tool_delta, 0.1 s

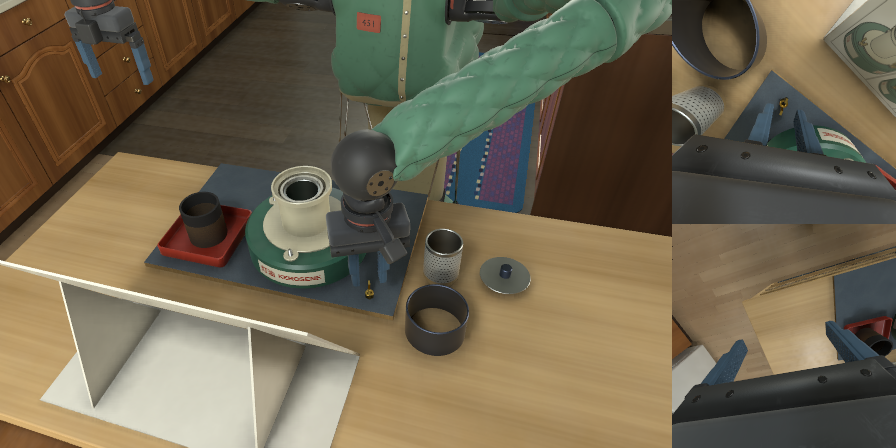R -439 439 917, 0 100 0, 94 0 -34, 110. L 14 599 524, 0 100 0, -99 0 -13, 30. Camera 663, -4 68 73, 100 6 0

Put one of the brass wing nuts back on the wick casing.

R500500500500500500500 L499500505500500500500
